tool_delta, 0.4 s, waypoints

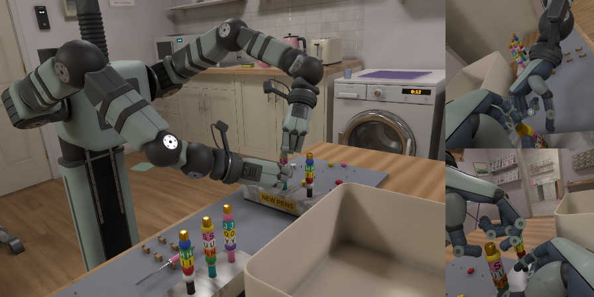R 102 307 704, 52 47 71, 81 0 -59, 18, tips 13 18 104, 13 61 105, 5 36 62, -8 34 55. L 113 270 720, -26 96 5, 18 -1 98, 12, tips 14 -22 91, 15 -56 92, 6 -36 62, -8 -34 56. Base. Camera 410, -3 32 95, 100 8 0

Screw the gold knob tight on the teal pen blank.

R509500492501512500501t500500500i500500500m500500500r500500500 L500500500t500500500i500500500m500500500r500500500 B500500500
